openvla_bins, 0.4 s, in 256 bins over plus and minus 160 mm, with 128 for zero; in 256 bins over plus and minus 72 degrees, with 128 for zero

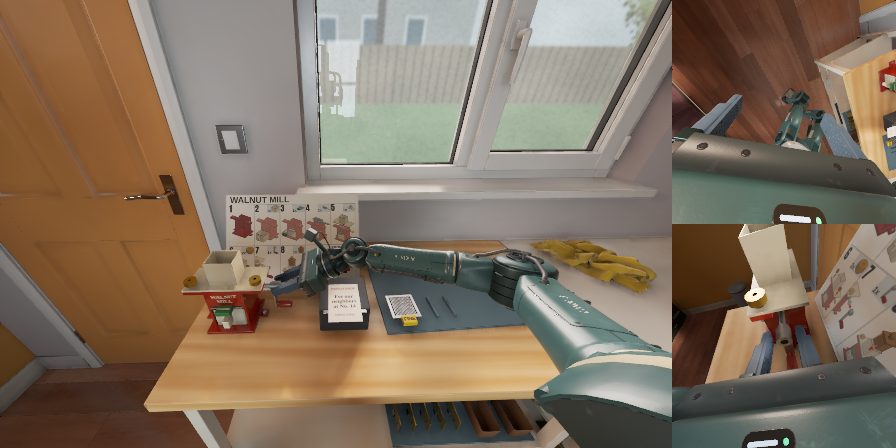R -141 149 552, -90 40 17, -5 -48 88, 32. L -523 81 0, 0 88 48, 63 -37 68, 110. Base. Head -21 29. Camera 497, 0 -88 -48

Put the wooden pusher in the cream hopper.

143 123 127 128 129 128 73 128 128 128 128 128 128 255 128 128 128 128 128
